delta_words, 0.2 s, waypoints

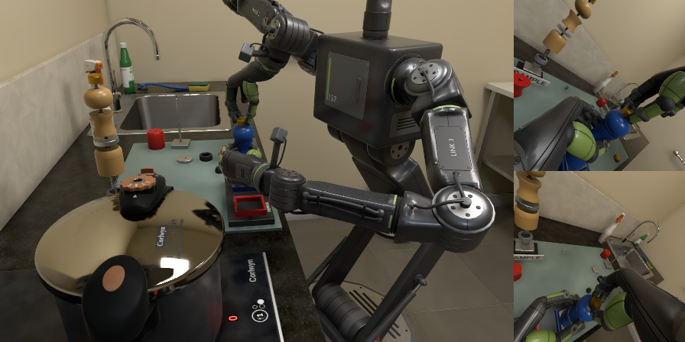R -34 286 861, -3 100 2, -76 -3 65, 14, tips 13 30 124, 24 61 126, 6 59 125, -10 43 56, -22 41 51. L -33 357 848, 7 8 99, 100 0 -7, 25, tips 16 -27 124, 20 -68 125, 4 -67 126, -13 -71 121, -28 -83 110. Base. Camera 487, 0 44 90, 100 0 0

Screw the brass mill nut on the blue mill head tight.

R left 1 up 3 cw 7 close 13t506518494i499491497m500493497r500500500l500500500 L right 2 down 1 away 2 tipaway 0 close 14t501473490i500519494m500513494r500504499l500499500 B500500500
